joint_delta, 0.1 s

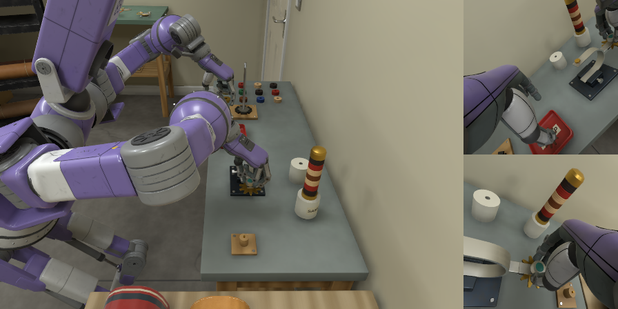R joints 146 24 -105 112 -108 88 -71, 523 -35 96, 0 1 -100, 94 -35 -1, 18, tips 14 29 124, 23 62 125, 6 63 124, -10 40 60. L joints 136 76 -72 130 88 -83 41, 442 236 185, 0 0 -100, -97 25 0, 38, tips 15 -11 124, 15 -83 125, 6 -43 74, -10 -40 66. Torso joints 313. Base. Camera 450 -661 629, 3 81 -59, 100 -2 2

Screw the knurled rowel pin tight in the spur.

R506404484391605624718485t503512497i499495499m500497499r500501497 L501499501499501499500501t500500500i500500500m500500500r500500499 T499 B500500500
